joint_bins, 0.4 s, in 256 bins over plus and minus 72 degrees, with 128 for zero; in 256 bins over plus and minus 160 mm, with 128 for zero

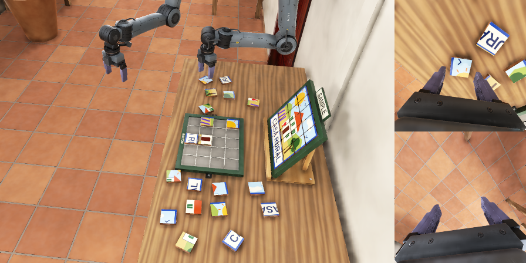R joints 19 1 6 81 -3 -100 -3, 540 -293 945, 0 0 -100, 0 100 0, 94. L joints -9 14 -57 113 0 -96 41, 200 -6 895, 0 0 -100, 29 96 0, 67. Torso joints 586. Base. Camera 1393 754 1873, -59 -39 -71, -58 81 3

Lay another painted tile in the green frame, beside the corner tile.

128 128 128 128 128 128 128 255 128 128 128 124 129 132 130 182 128 128 128 128
